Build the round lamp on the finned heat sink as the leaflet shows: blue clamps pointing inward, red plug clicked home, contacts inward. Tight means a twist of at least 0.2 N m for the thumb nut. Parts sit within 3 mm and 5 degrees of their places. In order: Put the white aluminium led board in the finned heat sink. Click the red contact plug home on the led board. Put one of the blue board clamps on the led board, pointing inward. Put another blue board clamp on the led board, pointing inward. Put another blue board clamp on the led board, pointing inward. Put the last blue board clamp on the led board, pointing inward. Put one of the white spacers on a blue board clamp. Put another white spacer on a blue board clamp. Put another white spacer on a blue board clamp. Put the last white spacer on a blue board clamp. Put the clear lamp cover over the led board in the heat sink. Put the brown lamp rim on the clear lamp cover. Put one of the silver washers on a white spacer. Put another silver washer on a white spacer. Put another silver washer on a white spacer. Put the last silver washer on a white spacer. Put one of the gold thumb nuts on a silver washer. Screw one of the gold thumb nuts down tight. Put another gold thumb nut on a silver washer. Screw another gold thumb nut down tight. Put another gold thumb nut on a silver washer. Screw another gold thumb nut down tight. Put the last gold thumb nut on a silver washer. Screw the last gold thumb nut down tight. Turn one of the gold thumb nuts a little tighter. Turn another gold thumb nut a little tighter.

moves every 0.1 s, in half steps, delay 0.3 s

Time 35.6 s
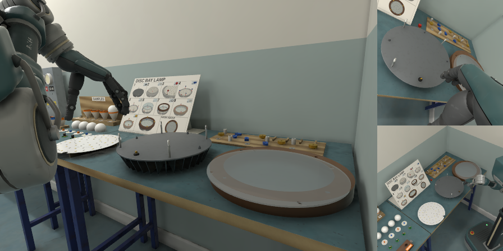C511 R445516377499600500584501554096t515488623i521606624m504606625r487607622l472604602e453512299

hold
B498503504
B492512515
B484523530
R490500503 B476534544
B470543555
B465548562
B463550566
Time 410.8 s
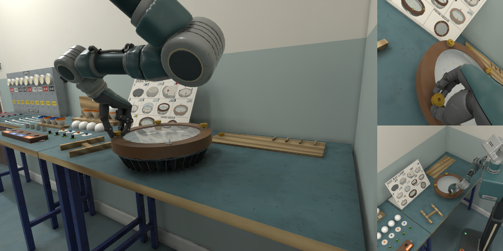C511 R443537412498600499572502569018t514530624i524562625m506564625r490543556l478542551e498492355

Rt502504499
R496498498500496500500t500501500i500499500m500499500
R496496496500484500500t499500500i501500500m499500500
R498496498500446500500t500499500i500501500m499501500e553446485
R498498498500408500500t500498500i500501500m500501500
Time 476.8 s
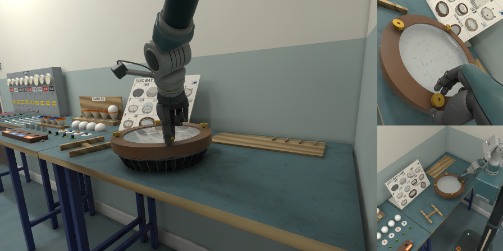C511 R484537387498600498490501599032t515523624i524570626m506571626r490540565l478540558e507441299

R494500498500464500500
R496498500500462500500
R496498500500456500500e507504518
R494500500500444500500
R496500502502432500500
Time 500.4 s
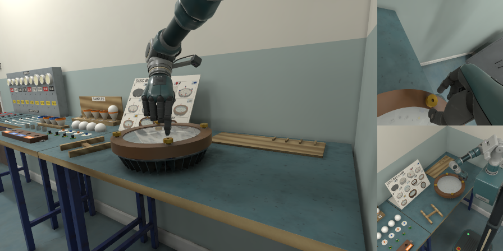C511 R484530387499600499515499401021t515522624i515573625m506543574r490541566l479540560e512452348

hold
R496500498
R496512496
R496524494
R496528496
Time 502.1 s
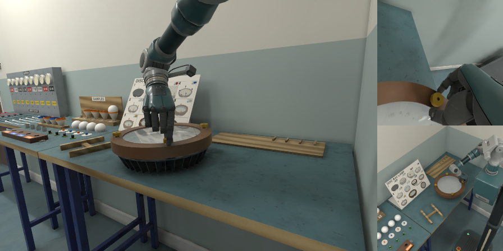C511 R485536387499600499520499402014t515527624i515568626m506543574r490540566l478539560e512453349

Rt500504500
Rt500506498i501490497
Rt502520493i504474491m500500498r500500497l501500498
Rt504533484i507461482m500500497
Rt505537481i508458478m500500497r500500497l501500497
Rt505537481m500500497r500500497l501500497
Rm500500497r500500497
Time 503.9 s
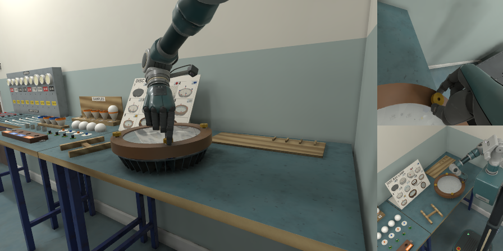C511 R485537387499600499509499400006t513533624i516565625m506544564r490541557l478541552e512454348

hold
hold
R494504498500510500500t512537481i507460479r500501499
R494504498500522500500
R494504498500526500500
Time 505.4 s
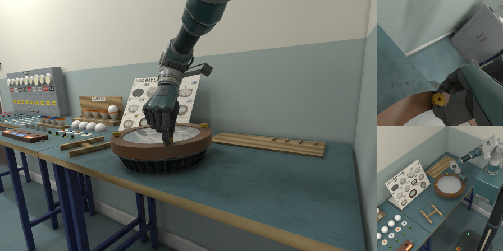C511 R485537386499600499466499406007t512532623i516564625m506545563r490543556l478542551e512454343

hold
Rt516539479i507462480
hold
R494502500500504502500
R494504500500514502500
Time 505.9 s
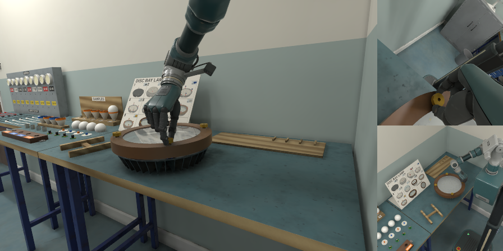C511 R485537386500600499456499410007t512532623i516564625m506545563r490543556l478542551e513454342

R494504500500524500500
R494504500500528500500t517539479i507462481
R494502500500526500500
R494502500502518500500
hold
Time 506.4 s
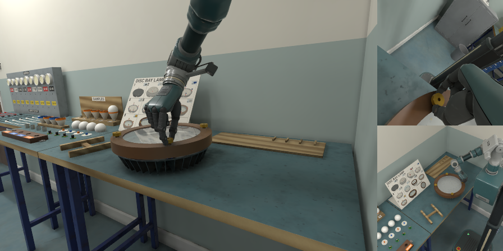C511 R485537386499600498445498416007t512532623i516564625m506545563r490543556l478542551e513454341

Rt518539479
hold
R494502500500504500500
R494504500500516500500
R494504500500526500500
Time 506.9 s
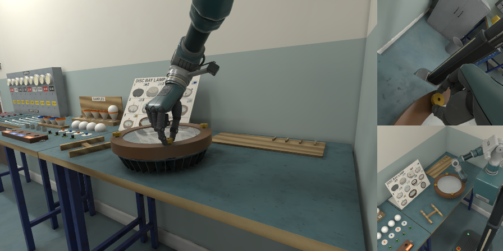C511 R485537386499600499440499420008t512532624i516564625m506545563r490543556l478542551e513454339

R496504498500522500500
hold
hold
Rt514531487i505470488
Rt505511497i501489497
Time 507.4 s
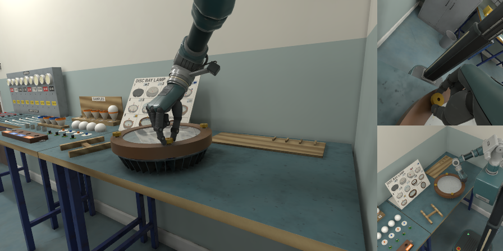C511 R485537386499600499431499428008t513532624i516564625m506545563r490543556l478542551e513454337

Rt500499500i501500500
Rt501499500i501501500
R496504500t501499500i500502500
Rt502499500i500502500
Rt502494500i500506500m500500502r500499501l500499501
R496500500t503490500i499511500m500499506r500499502l500498504
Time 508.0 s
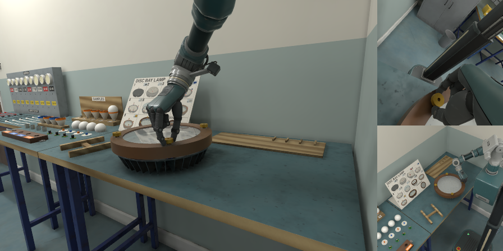C511 R485537386499600499430499429012t512529624i517566625m506545563r490543556l478542551e513454337

R496486500t503489500i498512500r500498506l500499503
R496470498t502494500i498510500m500500506r500499504l501498503
R498454500t501500500i499501500m500500506l501499504
R501450508t500502500i500495500r500498503l501499504
R522466539500502500500m500500503r500498503
R540486573500504500500t499501500r500499503e496502560
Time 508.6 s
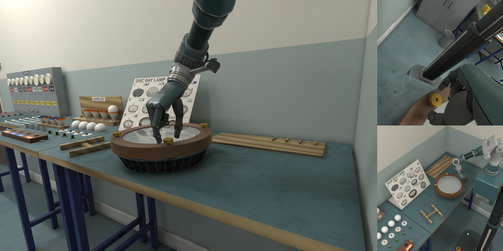C511 R485533386499600499430499429028t515518624i515579625m506544570r490541561l478539555e513452335

R552498593500504500500r500500502l500500501e491506582
R556500602500504500500e484508593
R558500602500506498500r500501501e478510601
R556500598500506498500r500501501e469510606
R550502589500504498500r500501501e459510604
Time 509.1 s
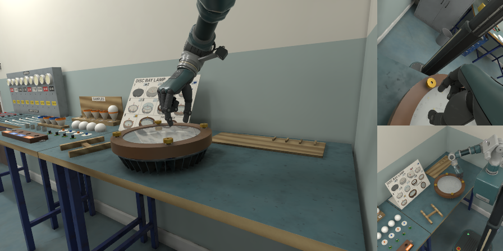C511 R494527403499600499428498431023t515520624i515573625m506544574r490539564l478539559e512452351

R543504577e454508599
R527512550500502498500
R513518523
R504514504
hold
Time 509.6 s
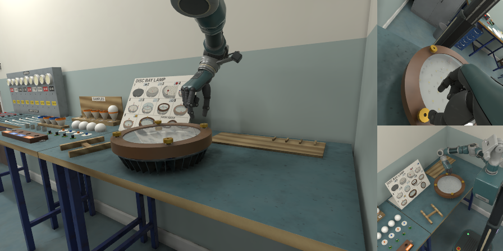C511 R508529427499600498425498434023t515520624i515573625m506544574r490540566l478539559e502454376

hold
hold
R500512496502500498500
R504524494
R504528494
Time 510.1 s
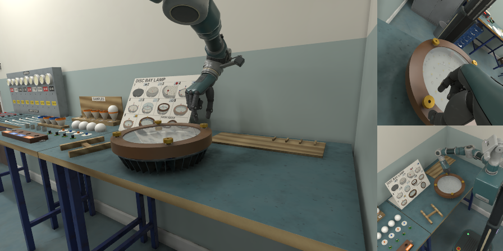C511 R509531429499600498425498434023t515520624i515573625m506544574r490540566l478539559e500455378

R500524498
R496514498500500498500
hold
R496498498
hold
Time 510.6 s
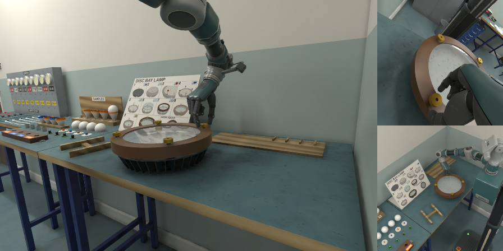C511 R511537428500600499425499434023t515520624i515573625m506544574r490540566l478539559e498458379

Rt500502500i500497500
R498496498t500504500i500495500
R500496498
R500496498t500504500i500495500
Rt500503500i500495500
Rt500503500i500499500
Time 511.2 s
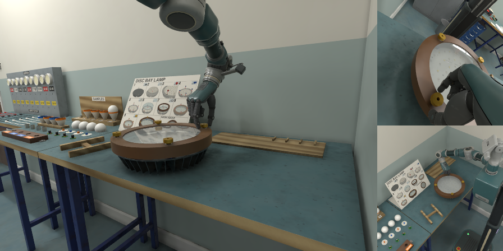C511 R511537428500600499425500434019t515523624i515570625m506544574r490540566l478539559e498458379

Rt500503500
Rt500503500
Rt500504500
hold
Rt500503500
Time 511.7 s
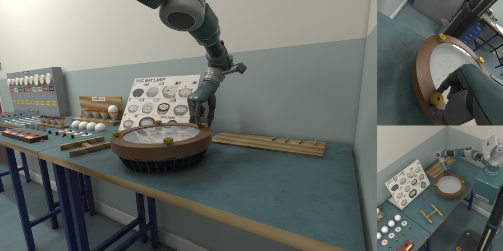C511 R511537428500600499425500434014t515527624i515569626m506544574r490540566l478539559e498458379

Rt500503500
Rt500503500
Rt501505498i501491498
Rt502520492i503476492m500500498r500500498l501501498
Rt504534484i506464484m500500497r500500497
Rt504537481i507461480m500500497l501501497
Ri508462481m500500497r500500497
Rm500500497r500500497l500500498
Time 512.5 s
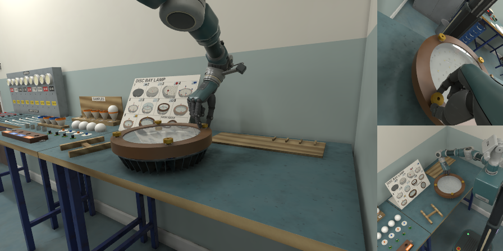C511 R511537428500600499425500434007t516533623i515566625m507544572r490540564l479540557e498458379

Rm500500497l500500498
Rm500500497r500500497l500500498
R496496496
Rm500500497r500501497l500501498
hold
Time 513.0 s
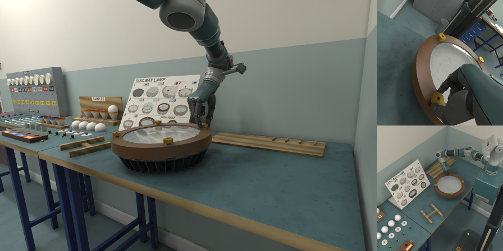C511 R511537428500600499425500434006t516534623i515566625m507544568r490540560l479540554e498458379

Rm500500497r500501498l500501498
hold
hold
R496498496500514500500m500501499r499501499l500501499
R494500496500530500500
R494500496500538500500
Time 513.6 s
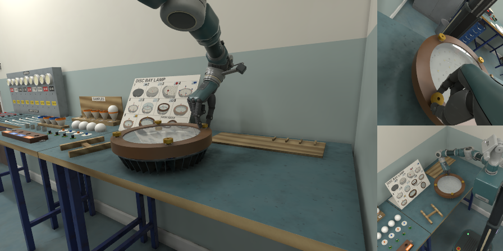C511 R511537428500600499425500434007t516533623i515566625m507544563r490541557l478541552e499458379

R494500496500536500500
R494500498500522500500
hold
hold
R494502500502512500500t510537481r500501499
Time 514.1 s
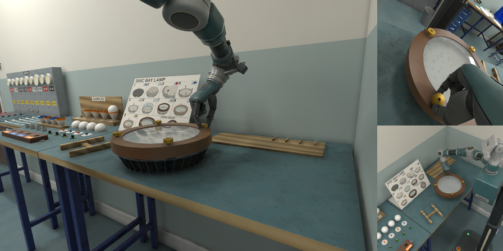C511 R511537427500600499410500457007t511533623i515565625m507545563r490542556l478542551e501459374

R494504500502522500500
R494502500500526500500
R494500502500524500500e505498486
R494500504500516500500t513537481i507465482
hold
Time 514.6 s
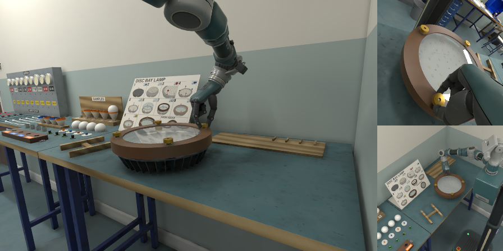C511 R511537427500600499406500466007t509533623i515564625m507545563r490543556l478542551e502460371

Rt515538481
hold
R494500502502502498500
R494502502502510498500
R494504502502520500500t515538481i506465483
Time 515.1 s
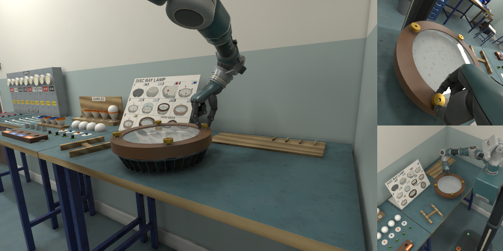C511 R511537427500600498403500475007t509533623i516564625m507545563r490543556l478542551e503459370

R494502502502526500500
R496502502500526500500t516538480i506466483
R496502502500518500500
hold
hold
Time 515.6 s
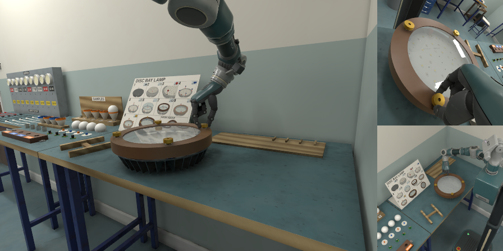C511 R511537427501600499401501489007t509533623i517564625m507545563r490543556l478542551e505460365

R496504502502512500500t517538480
R494504502502522500500
R496502500500526500500
R496502500500526500500
R496502500500518500500
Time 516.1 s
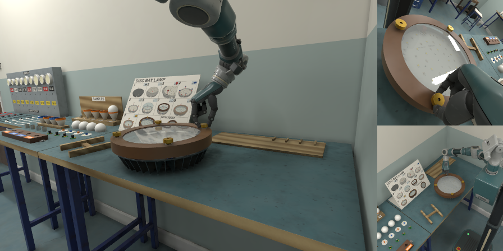C511 R511537427500600499400500499007t511532623i516564625m507545563r490543556l478542551e506460362

Rt516539479
hold
hold
R496504500500512500500
R496504500500524500500e507496484
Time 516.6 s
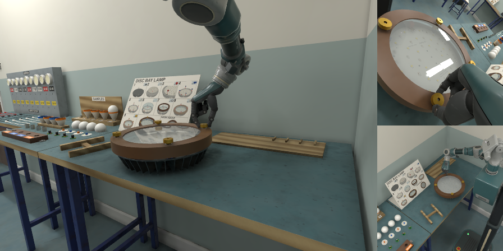C511 R511537427500600499401500512007t512532623i516564625m507545563r490543556l478542551e507460359

R496504500500528498500t517539479i506467484
R496502500500526498500
R496502500502518500500
hold
hold
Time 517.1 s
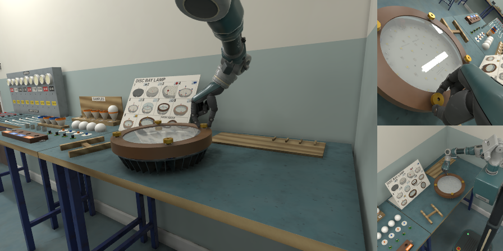C511 R511537427501600498404501528007t513532623i516564625m507545563r490543556l478542551e509459354

Rt514531487i504474490
Rt505511497i501491498
Rt499500500i499500500
R496502498t499499500i499501500
Rt500499500i499502500
Rt501498500i500502500
Rt501493500i499506500m500500502r500499502l500499501
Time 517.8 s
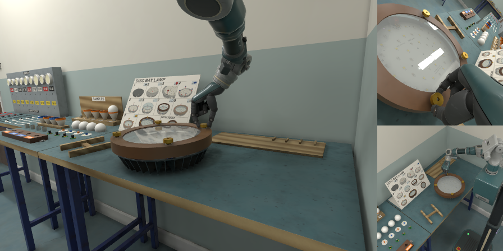C511 R510537428500600499405500531010t512530624i516565625m507545563r490543556l478542551e509459353

R496496500t502489500i499510500m500499506l500500503
R496484500t502492500i499511500m500498507r500500505l500499504
R496468498500498500500t502497500i500504500m500499507r500499504l501498506
R490462495500490500500i500498500m500500506r500499507
R478466495500478500500i500495500l501499502
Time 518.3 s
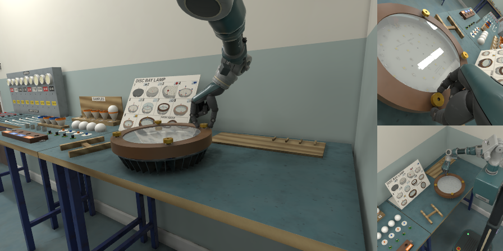C511 R510537428500600499405500532024t514520624i515576625m507544568r490542558l478542553e509459353

R454478491500454500500r500499504l500500502
R435490486500432500500r500500502
R425496483498420500500e489496541
R421496481498416500500l501500501e489494545
R419496481500414500500e487498543
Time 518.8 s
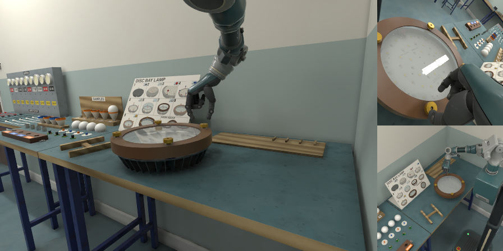C511 R502530425500600500400500500023t515521624i515573625m507544574r490540565l478540558e510457355

R419496479500412500500l501499501e485500543
R421496479498414500500e483500545
R421496481498414500500e481500547
R421496481498414500500e479500547
R419496481500414500500e477500547
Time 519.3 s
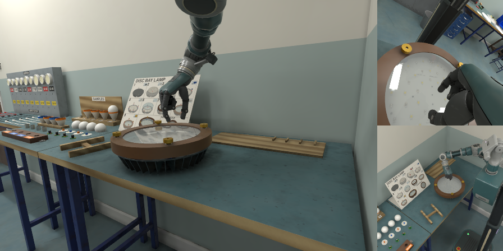C511 R484529421500600500425500433023t515521624i515573625m507544574r490541566l479539560e506455366

R419496481500414500500e475492551
R419496481500414500500e472478558
R421496481498414500500e466462570
R421496481498416500500e459460572
R429496483500424500500e454460569
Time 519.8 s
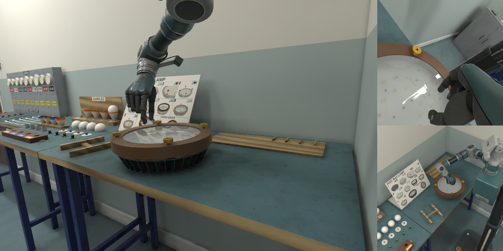C511 R463528415500600500497500400023t515521624i515573625m507544574r490540566l479539560e500453379

R439500484500436500500e456468557
R461510488500458500500e470490534
R478518493500478500500e483508515
R492514498e492510505
R496504500500498500500e498508500
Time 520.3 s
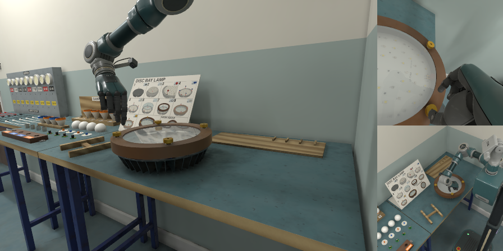C511 R445528411500600500562500421023t515521624i515573625m507544574r490540566l479539560e489445395

Re500506498
R496500500
R496502502
R496514506498502500500
R493526512
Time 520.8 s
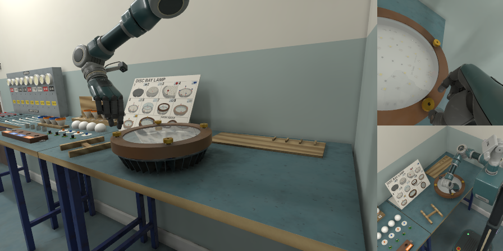C511 R444530410500600500567500426023t515521624i515573625m507544574r490540566l479539560e488447395

R493530510
R496526504
R498516498
hold
hold
